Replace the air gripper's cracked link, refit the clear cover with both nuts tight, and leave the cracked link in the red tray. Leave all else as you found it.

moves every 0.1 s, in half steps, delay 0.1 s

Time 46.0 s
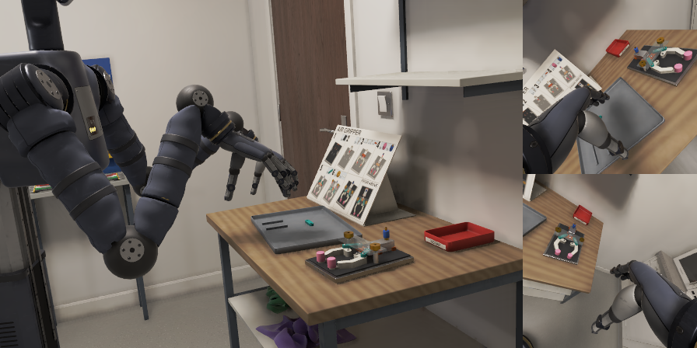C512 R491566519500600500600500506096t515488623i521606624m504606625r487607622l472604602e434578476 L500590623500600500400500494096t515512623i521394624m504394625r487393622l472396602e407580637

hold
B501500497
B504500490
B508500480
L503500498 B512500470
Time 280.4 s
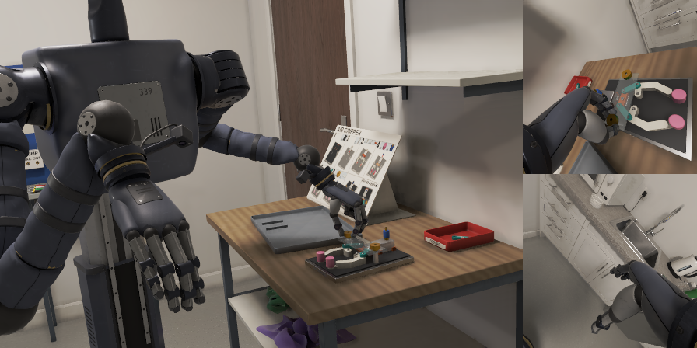C512 R465566409500600500561500420096t515488623i521606624m504606625r487607622l472604602e398578433 L546615588500600501409500542017t516470624i524439625m506438625r490458556l478458551e451542614

L503500501500582500500e541546489
L503500501500596500500i498507498e558568478
L503500498500608500500e580572472
L503500498500612500500e596542486
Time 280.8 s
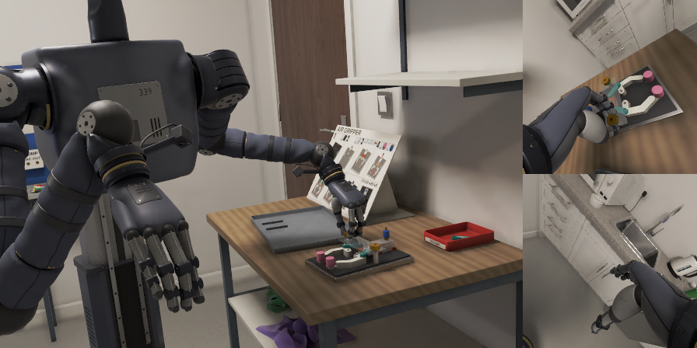C512 R465566410500600500561500420096t515488623i521606624m504606625r487607622l472604602e398578433 L546615588500600501451500587017t516470624i524439625m506438625r490457556l478458551e460550612

L503500501500612500500
L503500501501612502500
L504500499503612501500
L503500498503612501500
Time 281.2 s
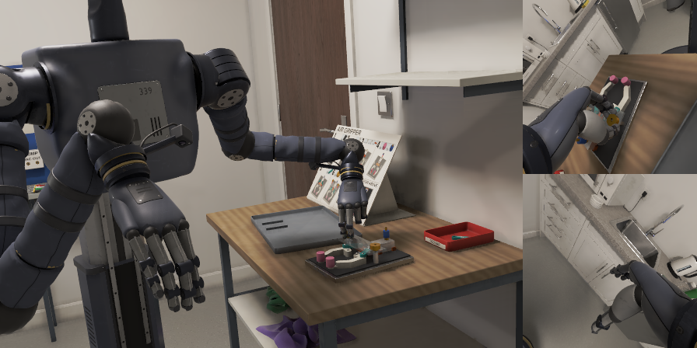C512 R465566410500600500561500420096t515488623i521606624m504606625r487607622l472604602e398578433 L546615588501600500531500595017t516471624i524439625m506439625r490457556l478458551e481552613

L502500499503612501500t498482494i499506498
L502500499503612501500
L503500498501606502500
L503500498501592502500
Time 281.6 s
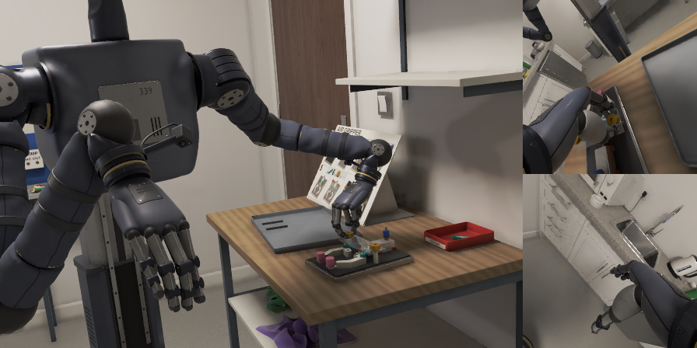C512 R465566410500600500561500420096t515488623i521606624m504606625r487607622l472604602e398578433 L546615588501600500595499532017t516470624i524439625m506439625r490457556l478458551e502542614

L502500499503576501500t497483495
L501500497502558499500
L501500497500540500500t498490497i499504499m500506498
L501500497500526500500t500498500i500501500m500501500
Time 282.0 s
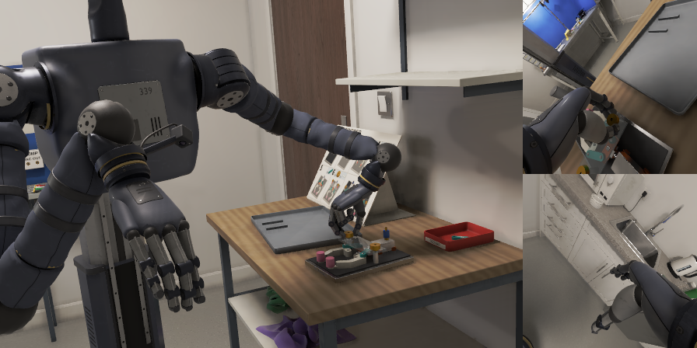C512 R465566410500600500561500420096t515488623i521606624m504606625r487607622l472604602e398578433 L546615588500600500598500481017t516470624i524438625m506438625r490457556l478458551e508537614

Lt500501500i500499500m500499500
L501498497502494499500t500502500i500497500m500497500
L502498499502474499500t499503500i500496500m500496500
L503498501501448497500t499506500i500493500m500492500r500501501l500501501
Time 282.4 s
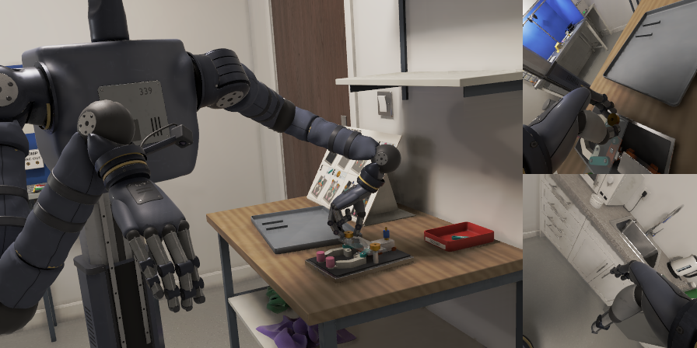C512 R465566410500600500561500420096t515488623i521606624m504606625r487607622l472604602e398578433 L546614587500600500597500476021t517472624i525436625m506437625r490457556l478458551e508537614

L501498502501422497500t499511500i500487500m500488500r500501502
L498498501500404500500t499509500i499490500r500502506l501502505e455534501
L500500500500394500500r500501504l501501504
L500500500500390500500r500503504l501501506
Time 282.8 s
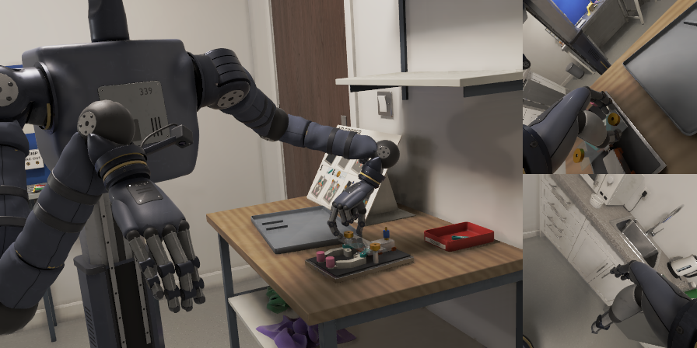C512 R465566410500600500560500420096t515488623i521606624m504606625r487607622l472604602e398578433 L546614587500600500596500529042t516482624i524424626m506425626r490458558l478460553e501543614

L498500501499390498500r500501505
L498500501499390498500l500501503
L500500500500390500500r500499503
L500500500500390500500l500500501
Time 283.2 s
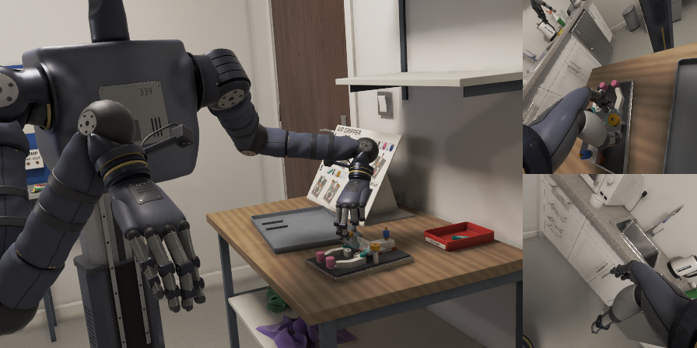C512 R465566410500600500561500420096t515488623i521606624m504606625r487607622l472604602e398578433 L546614587500600500543500590046t515484624i524423625m506423626r490460565l479461559e484552613

L500500500499388498500
L499498498499388498500
L499498498502390499500
L499500498502390499500
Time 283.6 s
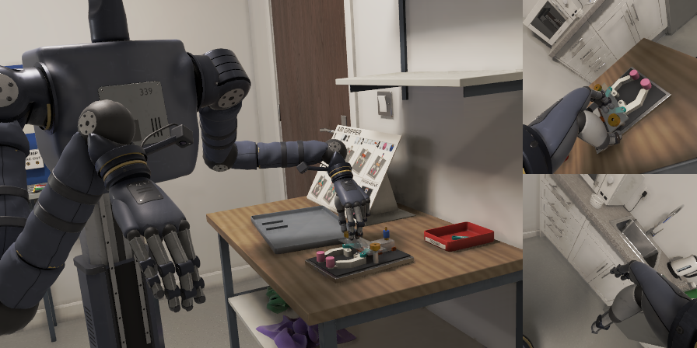C512 R465566410500600500561500420096t515488623i521606624m504606625r487607622l472604602e398578433 L546614588500600500462500592046t515484624i524423625m506423626r490460566l478461559e463559606

L500500500501392497500
L502498499501398497500
L501500497500402500500e456536428
L501500497500404500500e472526444
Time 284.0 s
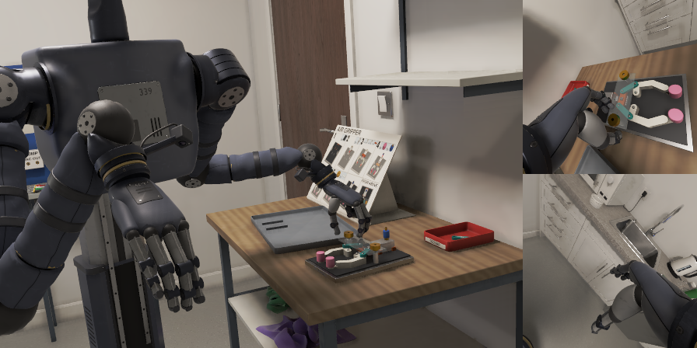C512 R465566410500600500561500420096t515488623i521606624m504606625r487607622l472604602e398578433 L546614588500600500404500528046t515484624i524423625m506423626r490460566l478461559e444569589

L502500499502404499500e488524453
L502500499503400501500e507532457
L501500497501394502500e531536467
L503498498502390499500e554534483
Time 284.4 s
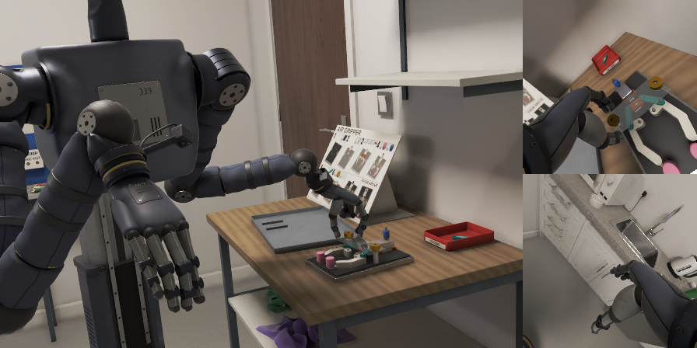C512 R465566410500600500561500420096t515488623i521606624m504606625r487607622l472604602e398578433 L546614587500600499410499456046t515484624i524423625m506423626r490460566l478461559e445575580

L504498499503388501500e578530501
L503498501503388501500e595540479
L502498503501390502500
L502498499501402502500e598546427
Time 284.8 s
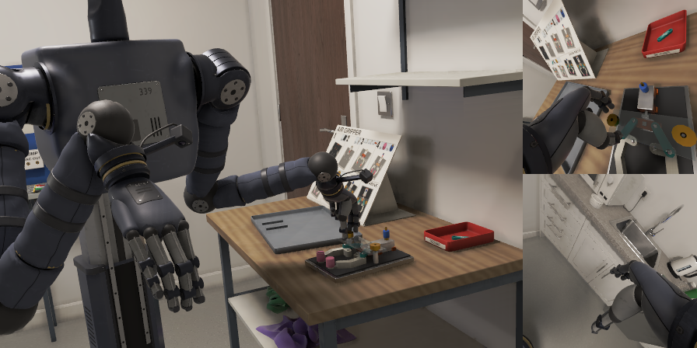C512 R465566410500600500561500420096t515488623i521606624m504606625r487607622l472604602e398578433 L546614588501600499463500407046t515484624i524423625m506423626r490460566l478461559e457580577

L502496496502418503500e585534426
L503496501502428503500e581530392
L502498503501428502500t500495500i500505500m500505500e593522352
L500500500499420503500e611502343
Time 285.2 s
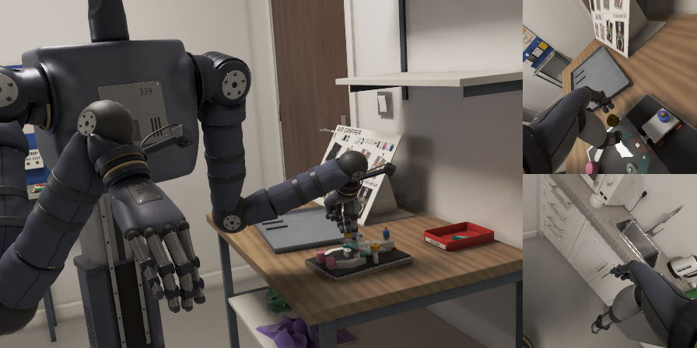C512 R465566410500600500561500420096t515488623i521606624m504606625r487607622l472604602e398578433 L547614588502600500527500404046t515484624i524423625m506423626r490460566l478461559e475589558

L498502497499424503500t500495500i500505500m500505500e610482373
L501502497501442502500t500496500i500505500m500506500e586476420
L500502500501464502500t500496500i500505500m500505500e554482459
L498498501501484502500t500496500i500505500m500506500
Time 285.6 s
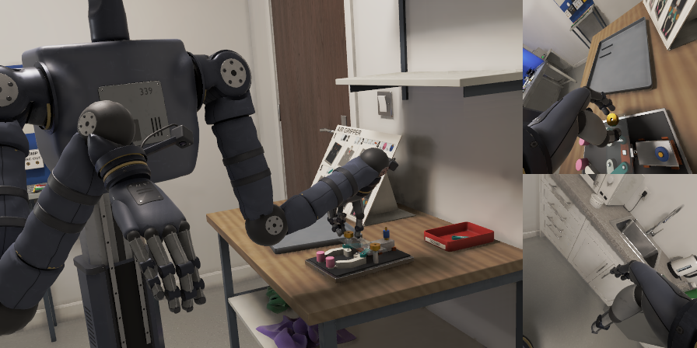C512 R466566409500600500561500420096t515488623i521606624m504606625r487607622l472604602e398578433 L547615587501600500571499430034t515478624i524429626m506430626r490460566l478461559e496587531

Lt500496500i500505500m500506500
Lt500495500i500505500m500506500
Lt500495500i500506500m500506500
L503500501t499498500i500506500m500501500
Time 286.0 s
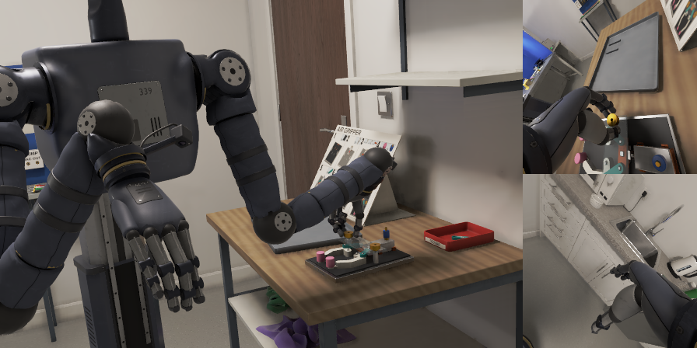C512 R465566410500600500561500420096t515488623i521606624m504606625r487607622l472604602e398578433 L546615587501600500576500435022t516473625i524436626m506437626r490460566l478461559e499586529

Lt500498499i500501499m500503498
L502500499500508500500t501490497i499504498m500506497r500500499l500500499e499500491
L502502499500522500500t502483495i499507497m500509496r500500497l501500497e491500480
L500500500500540500500t502481494i499509497m500511495e475500474
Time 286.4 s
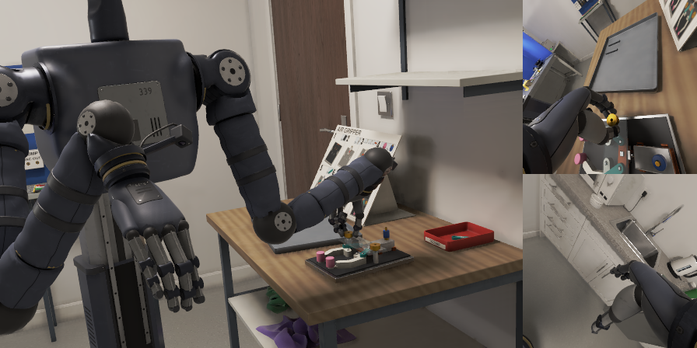C512 R465566410500600500561500420096t515488623i521606624m504606625r487607622l472604602e398578433 L546615587501600500573500432019t515471624i524438625m506438626r490460565l478461559e498586527

L500500500500558500500m499511496r500500497l501499497e442512503
L501498502502576499500r500500497l501500498e399528566
L504498502502594499500i498509497l500500498e368526626
L503498501500602500500r500500497l500500498e362502661
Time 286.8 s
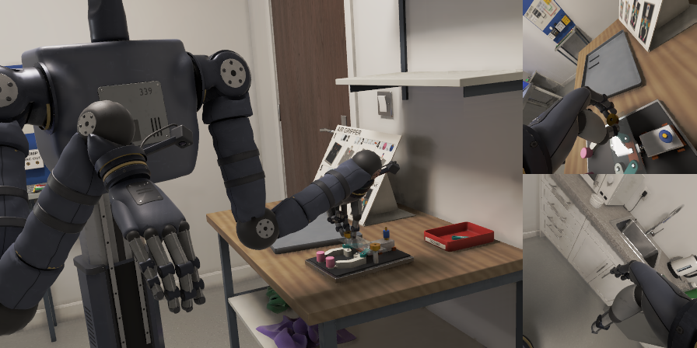C512 R465566409500600500561500420096t515488623i521606624m504606625r487607622l472604602e398578433 L546615587500600500542500409017t516471624i524438625m506438626r490460562l479460556e486589532

L501498502500600500500e375472679
L500500500500598500500r500499497l500499498e391444682
L500500500498598501500e407430652
L502500499497598499500
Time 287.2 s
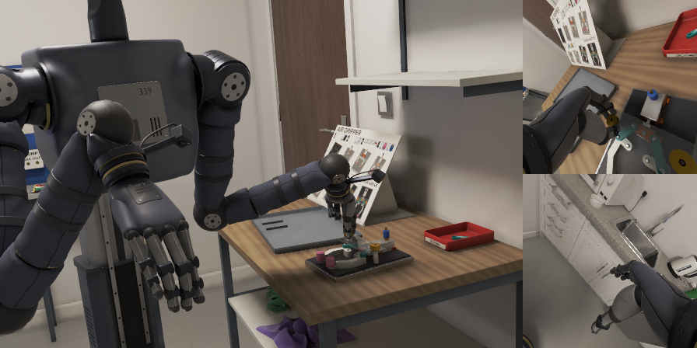C512 R465566410500600500561500420096t515488623i521606624m504606625r487607622l472604602e398578433 L546615588500600501460501408017t516471624i524438625m505439626r490459558l479460553e455581576

L502500499499602498500t500482494m501508496r499499498l500499498e433412608
L501500497499606498500
L501500497498606501500e475382616
L502500499497602499500t500482495m500510496r500498499
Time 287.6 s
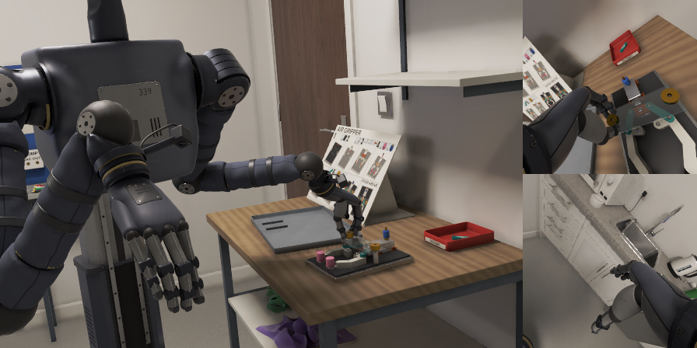C512 R465566410500600500561500420096t515488623i521606624m504606625r487607622l472604602e398578433 L546615588500600501407500462017t516471624i524438625m506438626r490458556l478459551e445559600

L502500499499586498500e528378599
L500500500499572498500e525428555
L500500500498566501500e519476521
L500500500500568500500e522494512
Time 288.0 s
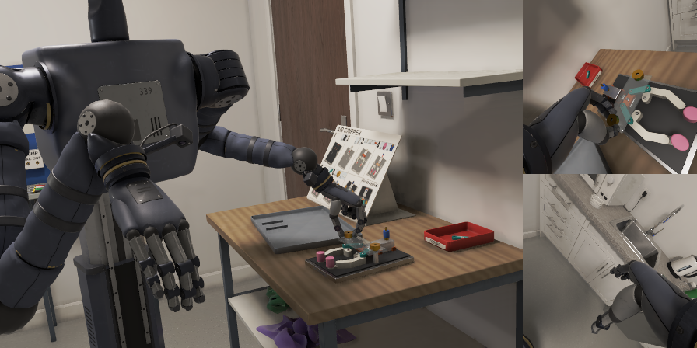C512 R465566410500600500561500420096t515488623i521606624m504606625r487607622l472604602e398578433 L546615588500600501402500517018t516471624i524438625m507439626r490457556l478459551e449543613

L500500500500570500500e531496513
L502500499500574500500e536510507
L502500499500584500500e541544489
L502500499500596500500e555570475
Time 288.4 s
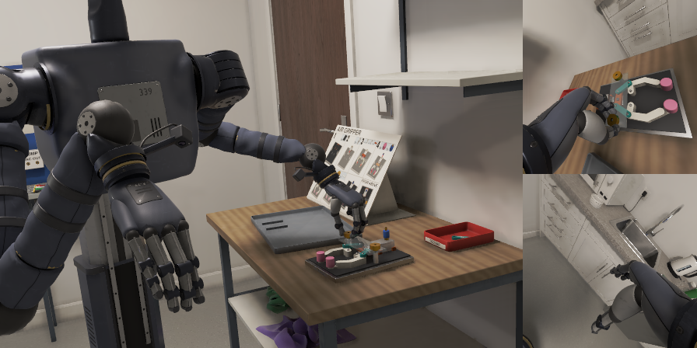C512 R465566410500600500561500420096t515488623i521606624m504606625r487607622l472604602e398578433 L546615588500600501423499564017t516471624i524438625m507439625r490457556l478459551e455543615

L502500499500604500500e574574470
L502500499500606500500e588546484
L502500499501608502500
L502500499501608502500
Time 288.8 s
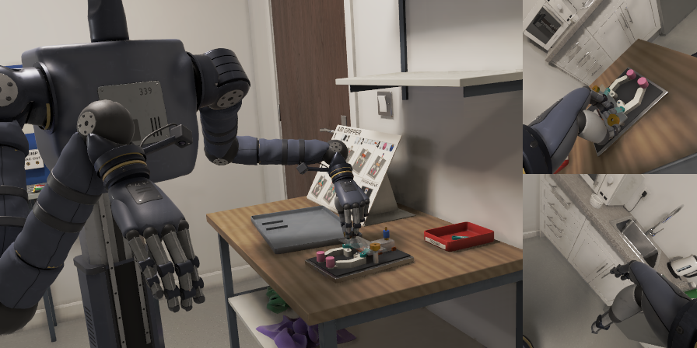C512 R465566410500600500561500420096t515488623i521606624m504606625r487607622l472604602e398578433 L546615587501600500487500599017t517471624i524438625m507440625r490457556l478459551e469555610

L500500500501608502500
L500500500501606502500
L501500502501594502500
L503500501503578501500
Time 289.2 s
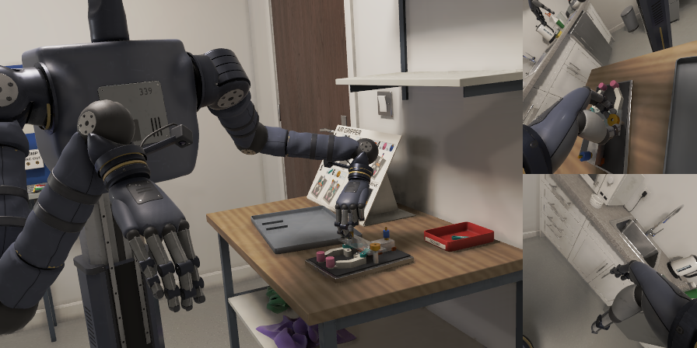C512 R465566410500600500561500420096t515488623i521606624m504606625r487607622l472604602e398578433 L546615587501600499562500579017t517471624i524438625m507440625r490457556l478459551e489549614

L502500499503560501500
L500500500503546501500t497482494m499508496
L501502502500532500500
L501500502500520500500
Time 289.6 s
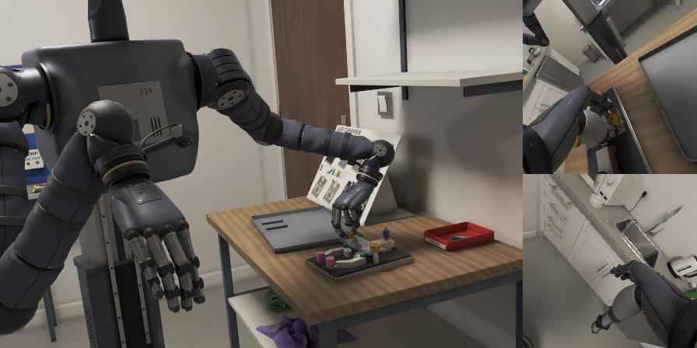C512 R465566410500600500561500420096t515488623i521606624m504606625r487607622l472604602e398578433 L546615587500600500591500542017t518471624i524438625m506440625r490457556l478459551e499545614

L500500500
hold
Lt495483494
hold
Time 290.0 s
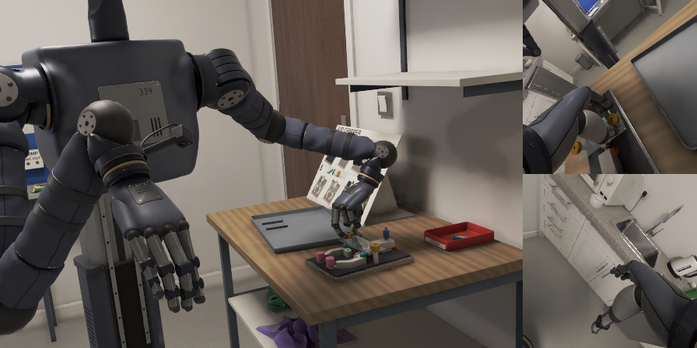C512 R465566410500600500561500420096t515488623i521606624m504606625r487607622l472604602e398578433 L546615587500600500594500534016t518470624i524437625m506440625r490457556l478459551e501544614

L502500499502502499500
L502500499502512499500
L500500500500522500500
L500500500500532500500
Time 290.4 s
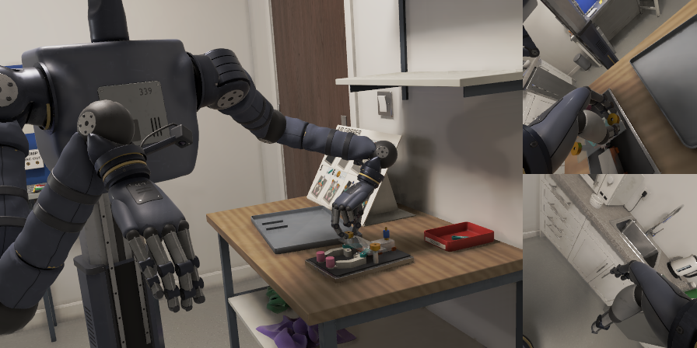C512 R465566410500600500561500420096t515488623i521606624m504606625r487607622l472604602e398578433 L546615587500600500595499531016t517470624i524437625m506440625r490457556l478459551e501543614

L500500500500538500500
L502500499500536500500
L500500500500532500500
L500500500500526500500
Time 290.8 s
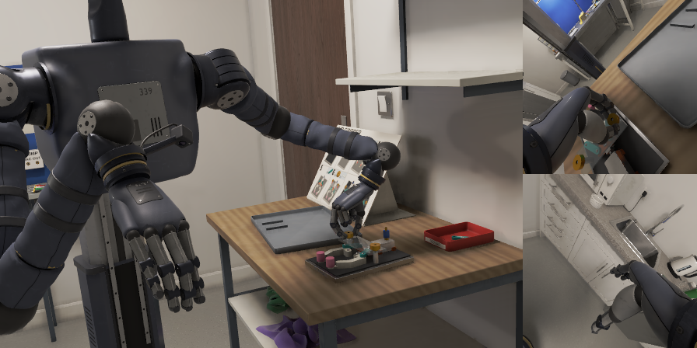C512 R465566410500600500561500420096t515488623i521606624m504606625r487607622l472604602e398578433 L546615587500600500600500506016t517470624i524437625m506440625r490457556l478459551e505541613

L500500500500518500500
Lt495484495i498511497m501507497
hold
L501500502500502500500
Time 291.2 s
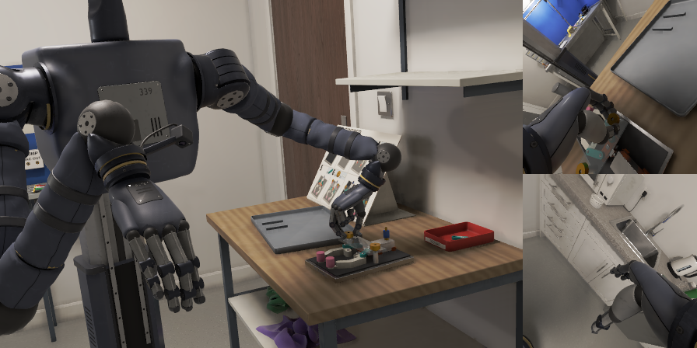C512 R465566409500600500561500420096t515488623i521606624m504606625r487607622l472604602e398578433 L546615587500600500600500493016t517470624i524437625m506440625r490457556l478459551e506539614

hold
hold
L501500502500512500500
L501500502500524500500
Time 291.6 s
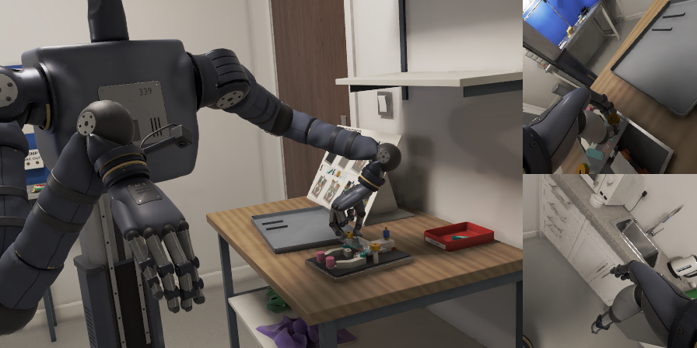C512 R465566409500600500561500420096t515488623i521606624m504606625r487607622l472604602e398578433 L546615587500600500600500492016t517470624i524437625m506440625r490457556l478459551e506539613

L501500502502534499500
L501500502502538499500
L501500502500536500500
L501500502500532500500
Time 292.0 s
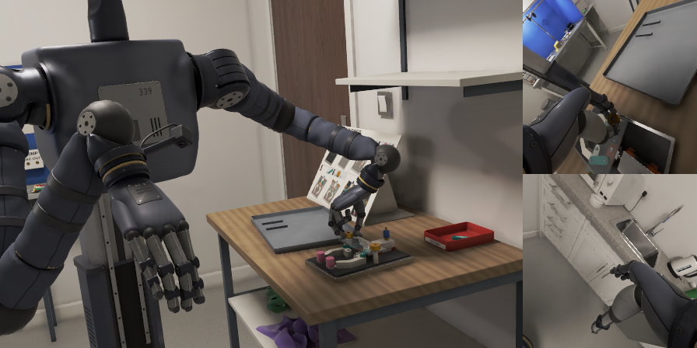C512 R465566409500600500561500420096t515488623i521606624m504606625r487607622l472604602e398578433 L546615587500600500595500468016t517470624i524437626m506440625r490457556l478459551e509536614

L502500503500526500500
L502500503500518500500t494484494m500506498
L502500503500510500500
hold
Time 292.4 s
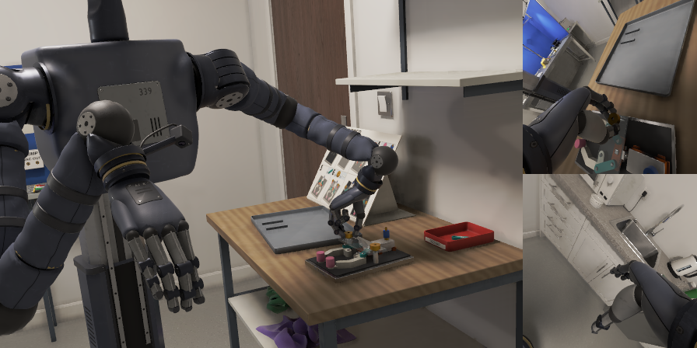C512 R465566409500600500561500420096t515488623i521606624m504606625r487607622l472604602e398578433 L546615587500600500589500454016t517470624i524437626m506440625r490457556l478459551e510534614

hold
Lt496492498i499506498m500503499
Lt500500501i500500501m501500500
Lt500502500i500499500m500498500
Lt500503500i500498500m500497500
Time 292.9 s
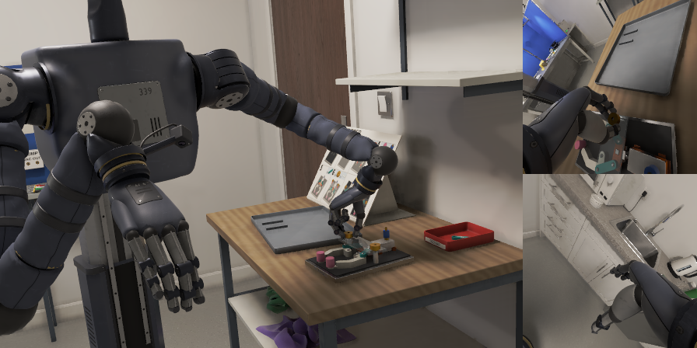C512 R465566409500600500561500420096t515488623i521606624m504606625r487607622l472604602e398578433 L546615587500600500588500453019t518471625i524435626m506440625r490457556l478459551e510534614

L502502503t499503499i500497499m500496500
Lt499507500i500492499m500489500r500501502l500501501
Lt499510500i500489499m501483499r500504504l501502505
Lt499508500r500501505l500501504
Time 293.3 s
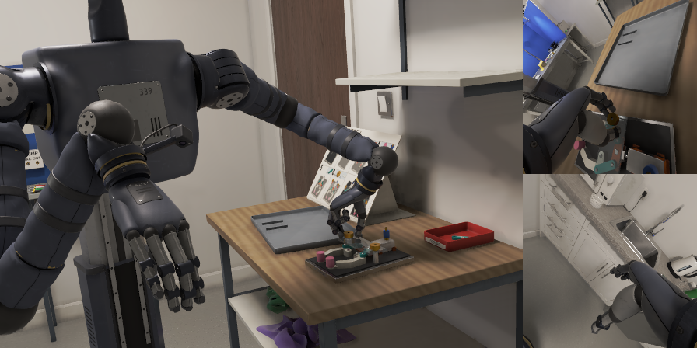C512 R465566410500600500561500420096t515488623i521606624m504606625r487607622l472604602e398578433 L547615587500600500588500453031t517477624i524429625m506431625r490457557l478459551e510534614

Lt499505500m501494500r500501503l500501503
Lr500499504l500501504
Lm500502500l501501504
Lr500499503
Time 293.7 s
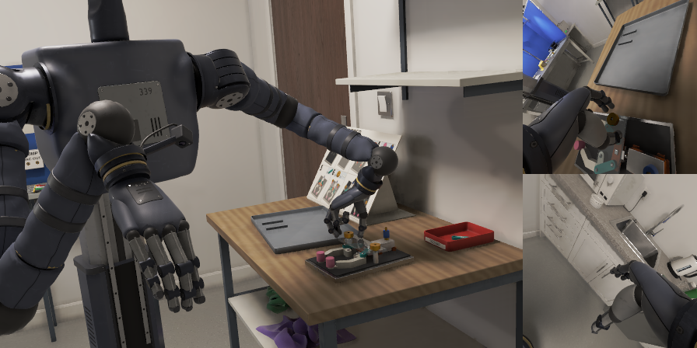C512 R465566410500600500561500420096t515488623i521606624m504606625r487607622l472604602e398578433 L546615587500600500588500453046t516483624i524423625m507422625r490459563l478461558e510534614

Lm500501500r500500502
Ll500500501
Lr500501501
Lr500501501
hold
L500496500
L500488500r500500501
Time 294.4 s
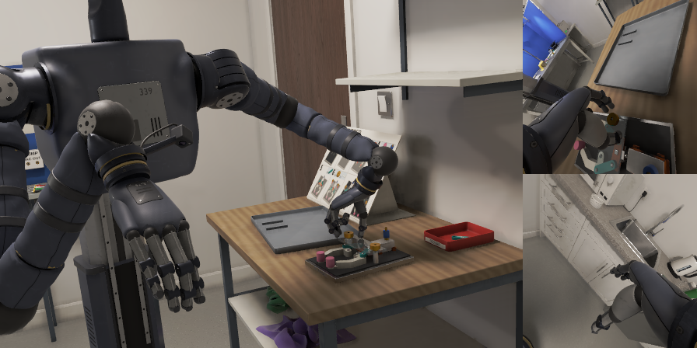C512 R465566410500600500561500420096t515488623i521606624m504606625r487607622l472604602e398578433 L546615587500600500588500453046t516484624i524423625m507423625r490460565l478461559e510534614

L500476500t499502500i499498500m500498500
L500464500
L495460496
L484460491t500501500
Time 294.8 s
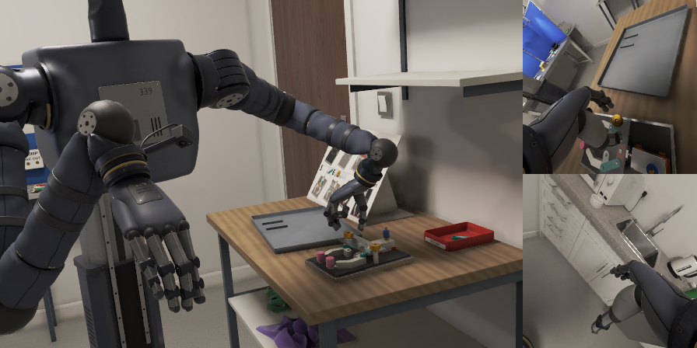C512 R465566410500600500561500420096t515488623i521606624m504606625r487607622l472604602e398578433 L546608587500600500588500452049t515485624i523421625m507421625r490460566l478461559e509532615

L465470477t500508500i500492500m500492500
L437486460t500515500i500485500m500484500
L418496447t500514500
L408498442
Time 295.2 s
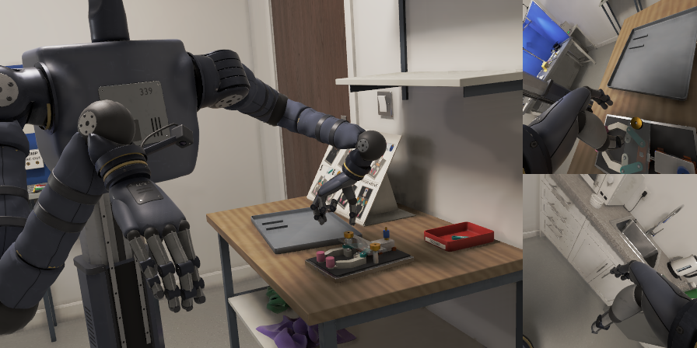C512 R465566410500600500561500420096t515488623i521606624m504606625r487607622l472604602e398578433 L536604581500600500588500452071t515496624i523410625m507410625r490460566l478461559e505532617

L406498440
L409498441
L424500448
L444500463
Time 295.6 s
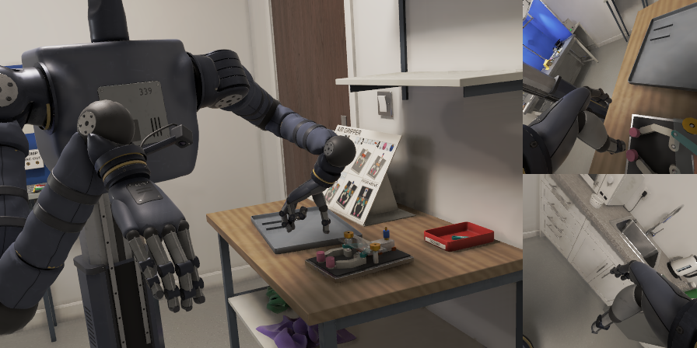C512 R465566410500600500561500420096t515488623i521606624m504606625r487607622l472604602e398578433 L515603567501600500588499452080t515501624i523406625m507405625r490460566l478461559e499536617

L465500477
L486500490
hold
hold
